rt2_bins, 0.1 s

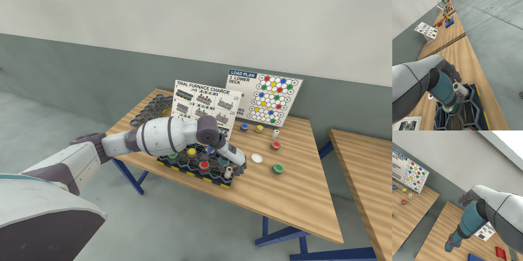R 565 -635 619, 0 0 -100, 100 0 0, 119, tips 21 -14 152, 30 130 154, 6 130 155. L 476 -10 97, 0 0 -100, -18 98 0, 34, tips 21 -30 153, 33 -85 155, 9 -84 155. Base. Head 20 46. Camera 135 27 675, 65 24 -72, 34 -94 0

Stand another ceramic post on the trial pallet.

0 128 128 128 128 128 128 0 128 128 128 128 128 128 128 128 128 128 128 128 128 128 128 176 128 127 127 128 128 128 128 128 128 128 128 128 128 128
